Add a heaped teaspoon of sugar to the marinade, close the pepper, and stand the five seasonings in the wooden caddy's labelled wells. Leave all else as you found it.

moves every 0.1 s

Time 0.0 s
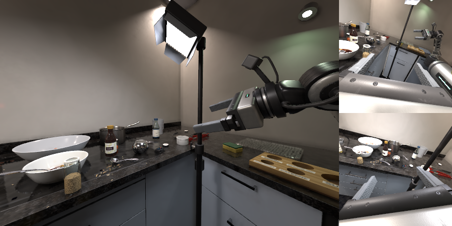C504 R525509335435529570557458571110e608546283 L421526277567507574574493434110e398583202 E450503

hold
R500498500 L500498500
R500494500e500494500 L500494500e500494500
R500489500e500488500 L500488500e500488500
R500483500e500483500 L500483500e500483500
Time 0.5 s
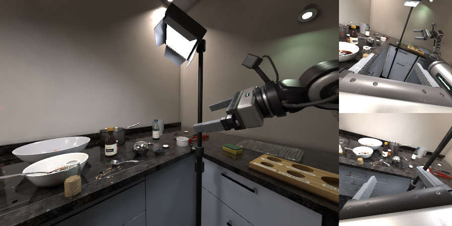C503 R527505332436529571558458570110e610542279 L422521276568507573573493433110e398580201 E450503

R500478500e500478501 L500478500e499479501
R500475500e500475502 L500475500e498476502
R500478500e500479500 L500478500e499479500
R500481500e500481500 L500481500e500481500
R500481500e500481500 L500481500e500481500
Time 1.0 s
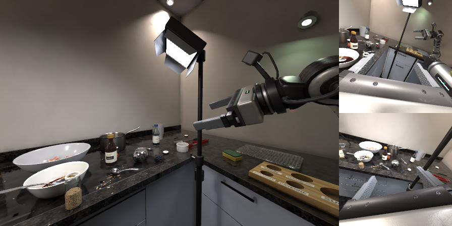C503 R525505332434529569557458571110e609543282 L421522274566507575575493434110e398581199 E450503

R500481500e500481500 L500481500e501481500
R500480500e500480500 L500481500e501480499
R500478500e500478500 L500478500e500478500
R500479500e500479500 L500479500e500479500
R500480500e500480500 L500480500e500480500
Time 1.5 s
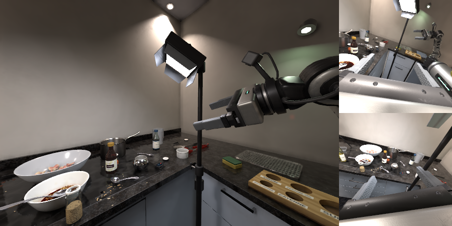C503 R524507332435529571558458570110e607545280 L419524275567507574574493433110e395583200 E450503

R500480500e500480500 L500480500e500480500
R500480500e500480500 L500479500e500480500
R500480500e500480500 L500479500e500479500
R500480500e500480500 L500480500e500480499
R500480500e500480500 L500480500e500480499
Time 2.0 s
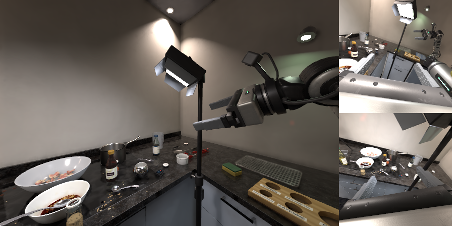C503 R526505331435529570558458570110e609543280 L421521274567507574574493433110e398580199 E450503

R500480500e500480500 L500480500e500480500
R500482500e500481499 L500482500e501482500
R500486500e501486498 L500487500e503485498
R500492500e501492497 L500493500
R500498500e501499499
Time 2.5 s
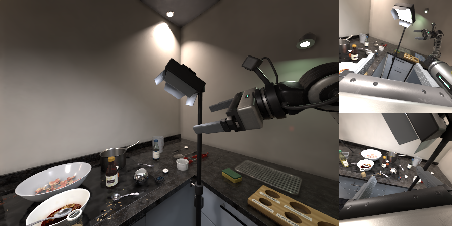C503 R526509332435529570557458571110e610546281 L422526274566507574575493434110e400583198 E450503

hold
hold
hold
E501500
E512503
E534509
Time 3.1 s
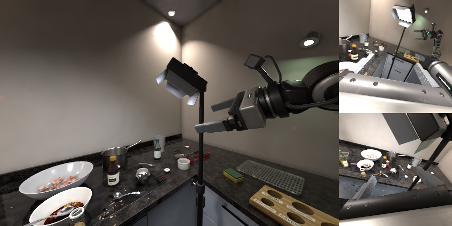C503 R527509332435529570558458570110e610545280 L422525275567507574574493433110e400583200 E452503

E562518
E592526
E618533
E640539
E657543
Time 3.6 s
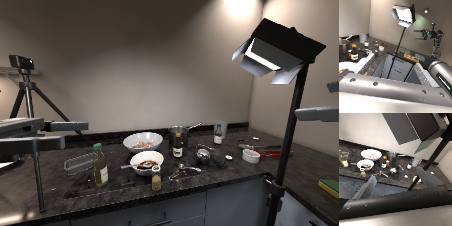C511 R570509305476529593584458535110e619546219 L451526304594507533534493406110e395583248 E484512

E666546
E669546
E664545
E652542
E634537
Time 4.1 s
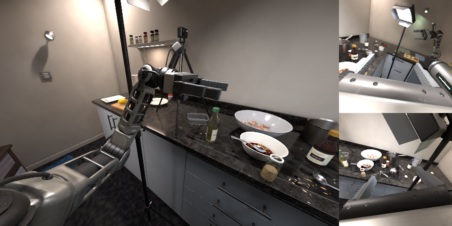C525 R608499221557529577580458456110e572536129 L532516313585507448448493415110e454573321 E534526

E610531
E582523
E550514
hold
hold
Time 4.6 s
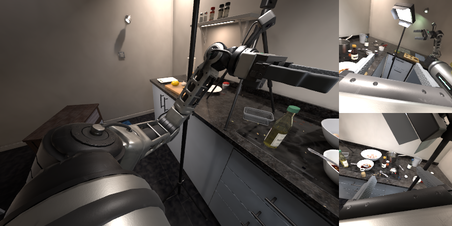C533 R593497176584529546554458427110e522534108 L562513292555507417417493444110e495571332 E555532

hold
hold
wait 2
L496506503501498499500
L491513507503496497492
L484522513506494494500
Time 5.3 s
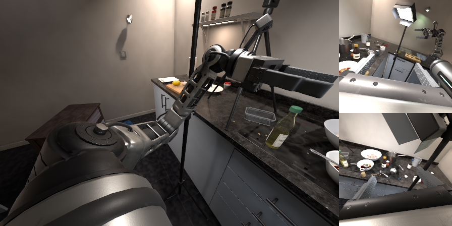C533 R592497175584529545554458426110e521533108 L561516292557508418418496443102e492573332 E555532

L478529518508491493494
L474536522509489492500
L472539524511488492493
L471540524512488492500e451528479
L470540524512488493494e455528472
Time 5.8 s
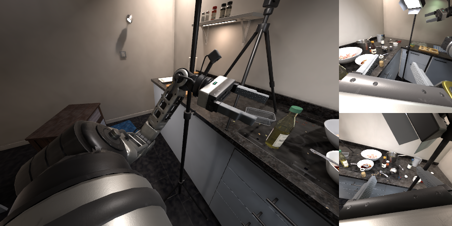C533 R592497175584529545554458427110e521533108 L547535304574511433433519429089e468587326 E555532

L470541524512488493500
L470541524513488494493
L470541525513488495500
L469540525513488496492
L466538523513488497500
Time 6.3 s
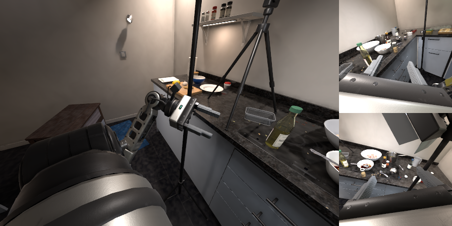C533 R592497175584529545554458427110e521533108 L531556317588515455453543423068e447600306 E555532

L463536522514488499492
L458532519514487501500
L454528516513487503491
L450523513511487506500e482500462
L448518510510488508492
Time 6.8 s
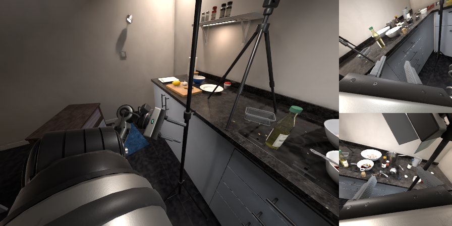C533 R592497175584529545554458427110e521533108 L507572327595526482470560426051e435602283 E555532

L446512505508488510500
L444507501506488512492
L444502497504489513500e471481472
L445498495503490513493e467475472
L448496495502491512500e473477476
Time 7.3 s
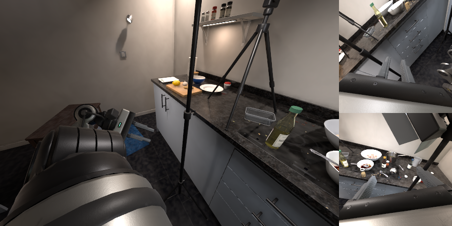C533 R592497175584529545554458427110e521534108 L478575327588548506471563427028e421594267 E555532

L454495495500491510500
L466496496500493508500
L478498497500496505500
L489499498499498502500
L497500500499499501497
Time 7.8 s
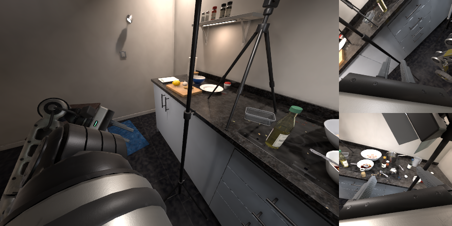C533 R592497175584529545554458426110e521533108 L462573325580558515471559425028e415588261 E555532

L500501500500500500500
L500500500500500500497
L500500500
hold
hold
hold
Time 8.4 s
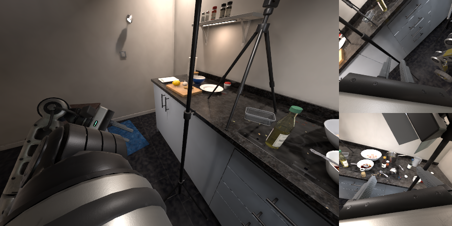C533 R592497175584529545554458426110e521533108 L462574325579559515471559425025e415588261 E555532

B500500498
B500500493
B500500485
B500500476
R500500499 B500500468
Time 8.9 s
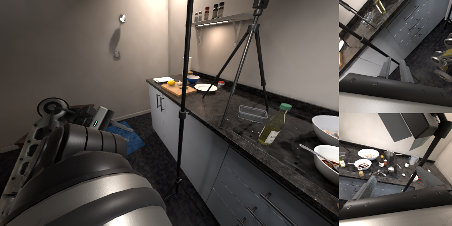C532 R593498175585529544553458426110e522534109 L464574326580559514470559425025e416589262 E555532

L501500500 B500500460
B500500453
B500500446
R499500500 B500500440
B500500435
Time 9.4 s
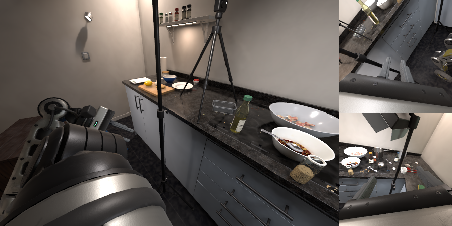C533 R593498175586529543552458425110e523534110 L467574328580559513469559426025e418589264 E555532

B500500430
R500500499 B500500425
B500500422
L501500500 B500500420
B500500418
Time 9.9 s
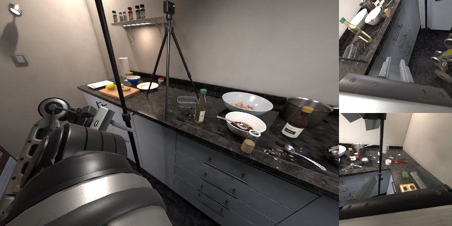C532 R589496175586529543551458425110e519533111 L464572328580559513468559426025e414587264 E555532

B500500416
B500500416
B500500417
B500500419
B500500422
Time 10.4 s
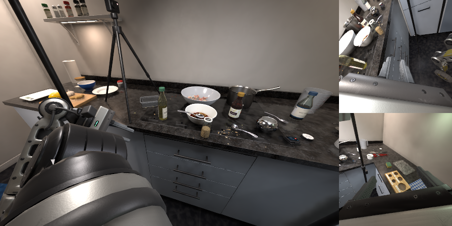C532 R593496176586529542551458425110e523534112 L469573330580559512468559426025e418588266 E555532

B500500425
B500500428
L499500500 B500500433
B500500439
B500500445
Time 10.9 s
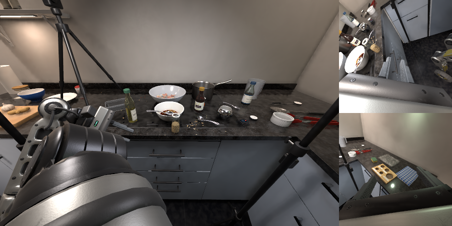C532 R596495175585529544552458426110e526532110 L469572327580559514470559425025e420586263 E555532

R500500501 B500500451
B500500458
B500500465
B500500473
R501500500 L499500500 B500500482
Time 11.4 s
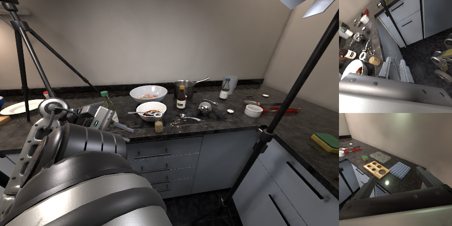C532 R594498176585529545553458426110e524535109 L465574326579559515471559425025e417589262 E555532

R501500501 B500500490
B502500495
B510500491
L500500500 B522500482
L502500501 B534499471
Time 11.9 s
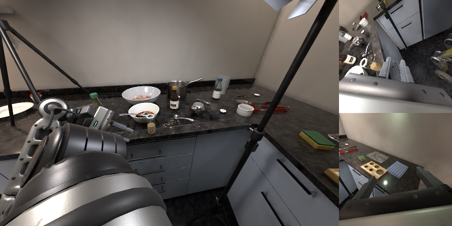C532 R595498179585529544553458426110e523535111 L467575330580559514470559425025e418589265 E555532

R502501501 B544498462
B553498454
B560498448
B564497445
R501500500 B565496444
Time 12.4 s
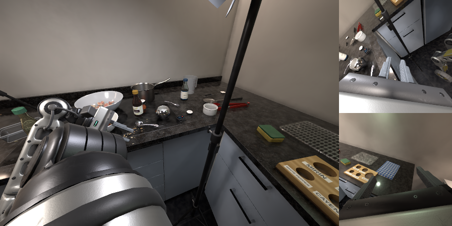C532 R598497175586529543551458425110e524534108 L473574328580559513469559426025e420588263 E555532

B565496444
B562497446
B556497451
B549498457
B540499465
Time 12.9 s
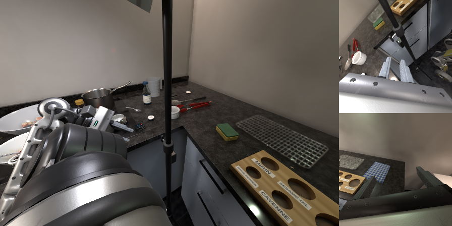C532 R595497176585529544552458426110e523534109 L468574328580559514469559425025e417588264 E555532

B529499474
B517499485
R499500499
L498499499
hold
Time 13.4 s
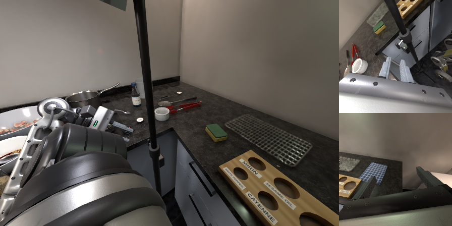C532 R591497174584529546554458427110e520534107 L460574323579559516471559425025e414588260 E555532

hold
hold
hold
L498501507501498502500
L496501515502496504500
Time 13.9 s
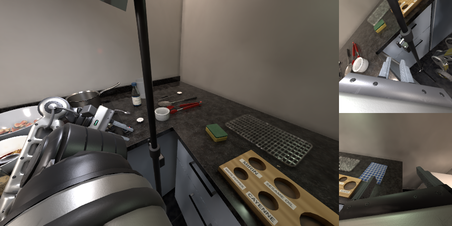C532 R591498174584529546554458427110e520534107 L459574325578560518472559425025e413588260 E555532

L494502525502494506500
L491503534503492509500
L488504542503491512500
L485505546503490514500
L483505548502490515500
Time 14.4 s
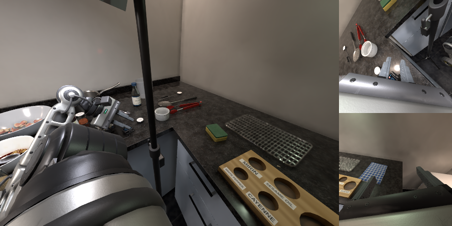C532 R591498174584529546554458427110e520534106 L453576346561573532471557423025e407583272 E555532

L481505548501491515500
L479505547499492515500
L478506546498492516500
L477506545497493517500
L476506544495495517500e501475540
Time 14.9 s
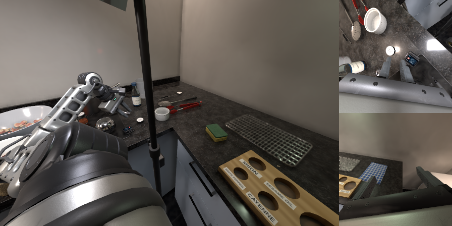C532 R591498174584529546554458427110e520534107 L442579371532588534467545417025e402569291 E555532

L474505543494496516500e507479541
L473505541493496516500e508476539
L473505539493497516500e512477538
L472505537492498516500e516477538
L472505536491498516500e519474537
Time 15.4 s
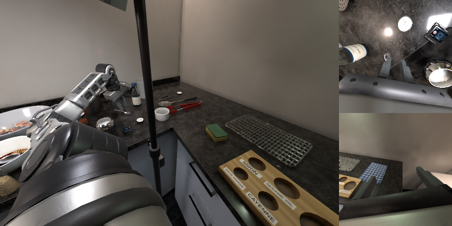C532 R591498174584529546554458427110e520534106 L427582392504597522462522410025e408557313 E555532

L473505536491499515500e523474536
L475503533492499514500e525472533
L477503529493499512500e527472531
L483502521495499509500
L488501514497499506500
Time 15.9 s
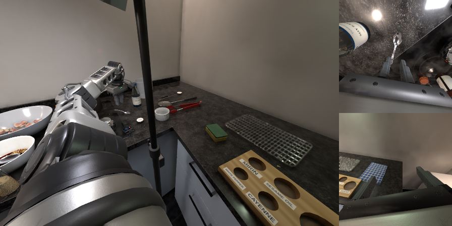C532 R591498174584529546554458427110e520534106 L416584406483598509461501408025e421542330 E555532

L494500507499500503500
L498500502
hold
hold
L497506502
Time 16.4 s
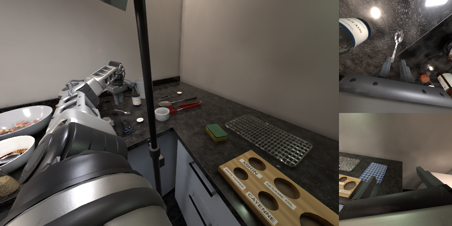C532 R591498174584529546554458427110e520534106 L415584408481598508461500408025e423540332 E555532

L494512504
L491518506499501501500
L489521507
L488523507500501500500
L488523507
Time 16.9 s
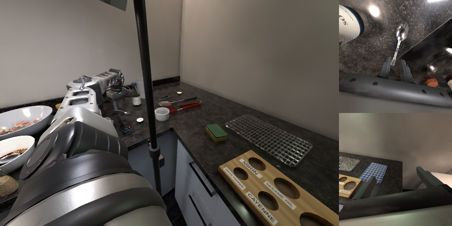C532 R591498174584529546554458427110e520534106 L409595411481598507460499408025e427537334 E555532

L491518506500501500500
L495514504
L498511502e510499505
L499509501501500499500e507499504
L500505501
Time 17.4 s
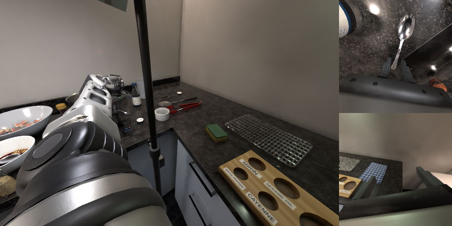C532 R591498174584529546554458427110e520534107 L407601412481598508459500409025e434536338 E555532

hold
hold
L500502500500500500475
hold
hold
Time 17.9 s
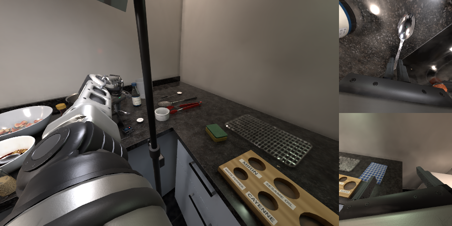C532 R591498174584529546554458427110e520534107 L407601412481598509459500409010e434536338 E555532

hold
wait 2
L502496499
L504490498499500500500
L505486497
L506485496500501501500
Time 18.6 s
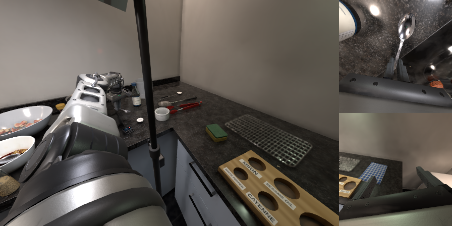C532 R591498174584529545554458427110e520534106 L408597411481598508459499409010e431535337 E555532

L506485497
L508483497501501501500
L510478494501501503500
L510474492503502505500
L511471491503502507500
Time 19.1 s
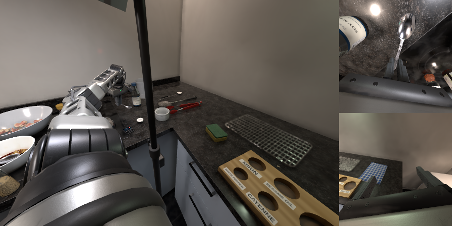C532 R591498174584529546554458427110e520534106 L414586408476596512456500410010e423545332 E555532

L512470490503502507500
L511475492502502506500
L507483494502502504500
L504491497
hold
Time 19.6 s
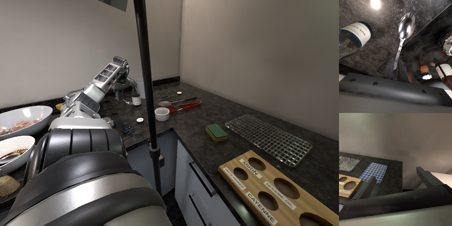C532 R591498174584529546554458427110e520534106 L418576405469594516453500412010e421548330 E555532

hold
hold
hold
Le497494499
hold
Le496491499
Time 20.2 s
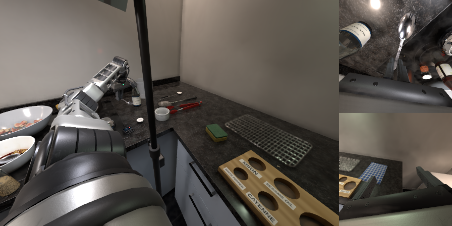C532 R591498174584529546554458427110e520534107 L418576405469594516453500412010e421546329 E555532

hold
Le497493499
L500500500
Le497493499
hold
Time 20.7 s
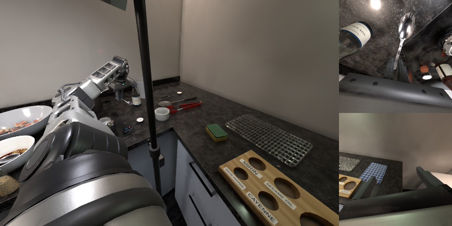C532 R591497174584529546554458427110e520534106 L418576405469594516453500412010e419543328 E555532

hold
hold
L505498500501501502500
L511496500502502504500
L520492499503503507500
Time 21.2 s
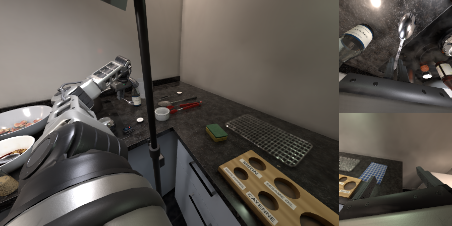C532 R591497174584529546554458427110e520534106 L421574405466592519452500412010e419542328 E555532

L528489499505505509500
L534487500507506511500e507500505
L537486500507506511500e509499506
L540484500508507511500
L540484500509507512500
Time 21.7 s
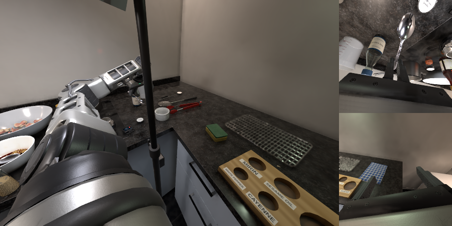C532 R591498174584529546554458427110e520534106 L440567405451580535442500419010e422541331 E555532

L540484500509507512500
L540484500509507511500
L536486500508506510500
L531488500507505508500
L523491500505504506500
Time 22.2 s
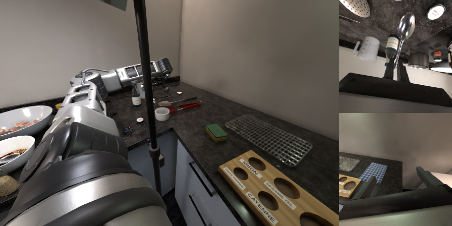C532 R591498174584529545554458427110e520534106 L459559405442563552433500426010e431533337 E555532

L515494500504503504500e509489503
L507497500
L502498500
hold
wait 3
L499500500
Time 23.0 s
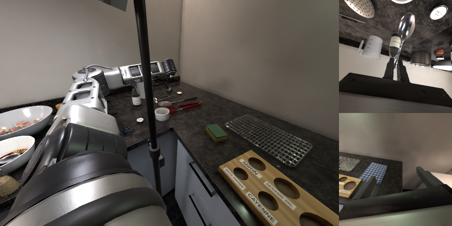C532 R591498174584529546554458427110e520534106 L462558405442560555432500427010e433530337 E555532

hold
hold
hold
B499500505
B499500517
B500500534
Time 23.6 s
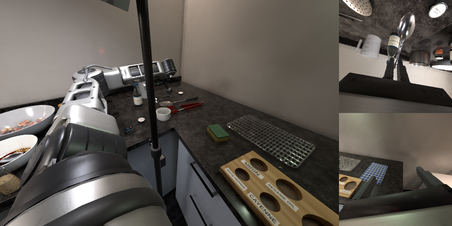C532 R591498175584529546555458427110e521534107 L460558405441560554433500426010e431530337 E555532

R500500501 L498500500 B501500550
B500500561
R500500501 L498500500 B500500565
B500500562
B500500553
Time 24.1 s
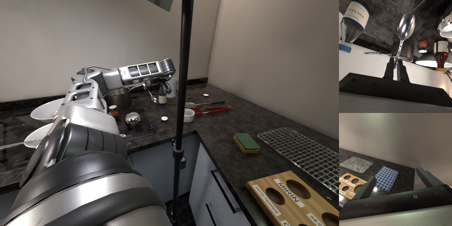C532 R589495180584529546554458427110e519532111 L459556410442560555432500427010e430528342 E555532

L501500500 B500500539
L501500500 B500500522
R500500499 L502500500
R500500499 L503499500
hold
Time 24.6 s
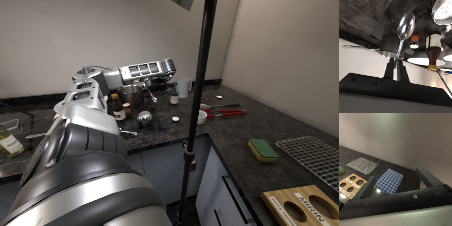C531 R593497180585529544553458426110e521533113 L467557413443560556431500428010e437529345 E555532

L500500500
hold
hold
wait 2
Le500495499
hold
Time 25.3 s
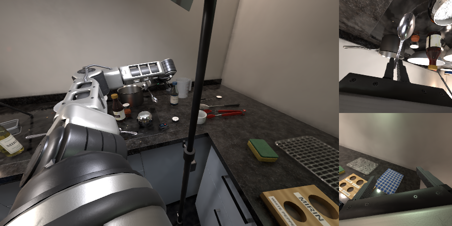C531 R593497180585529544553458426110e521533113 L467557413442560555431500428010e437528345 E555532

Le499491498
Le501488499
Le501485498
Le501487498
Le503484498
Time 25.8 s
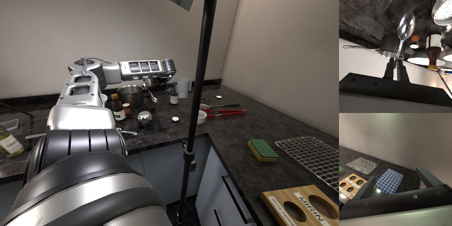C531 R593497180585529544553458426110e521533113 L467557413442560556431500428010e437522344 E555532

Le504480497
Le505477496
Le507476496
Le506482497
hold
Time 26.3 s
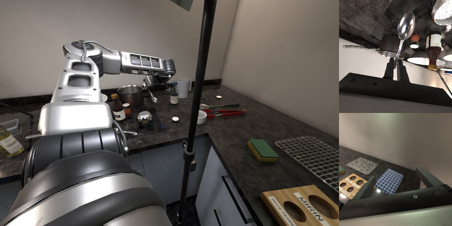C531 R593497180585529544553458426110e521533113 L467557413442560556431500428010e440511342 E555532

hold
L495501495
L488502489
L483504484e478508491
L480505481e481493486
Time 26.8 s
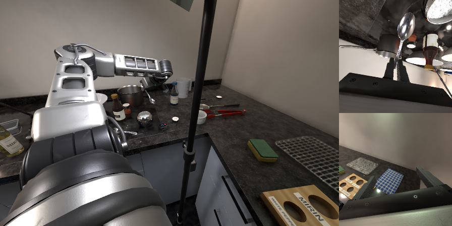C531 R592497180585529544553458426110e521533113 L462558409443560556430501428010e433514340 E555532

L478505479e483481481
L477505479e484481480
L480508481500499501500
L484512484501499502500
L492515489502500502500
